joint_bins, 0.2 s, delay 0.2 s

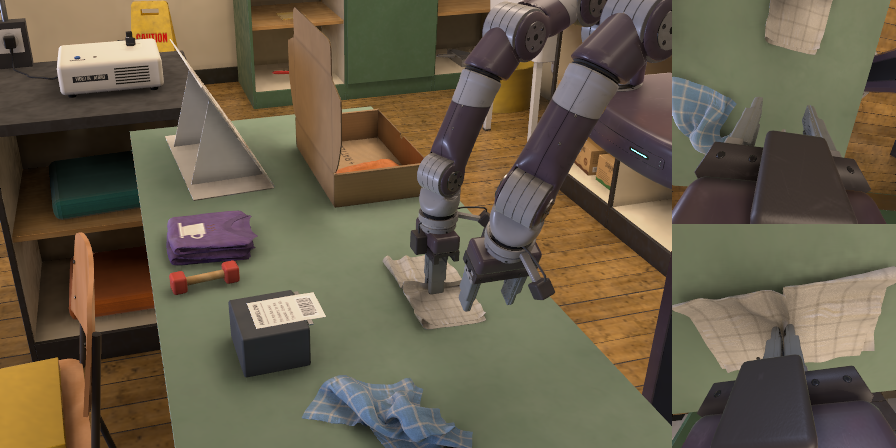R joints -24 60 31 61 -1 29 23, 481 -7 14, 0 -1 -100, 2 -100 1, 7. L joints 16 44 26 77 31 45 -131, 492 233 138, 0 -38 -93, -100 1 0, 59. Torso joints 811. Base. Camera 970 1190 815, -22 -86 -47, -97 25 -1

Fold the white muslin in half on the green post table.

128 127 128 128 131 128 125 6 128 128 128 128 128 128 128 160 128 128 128 128
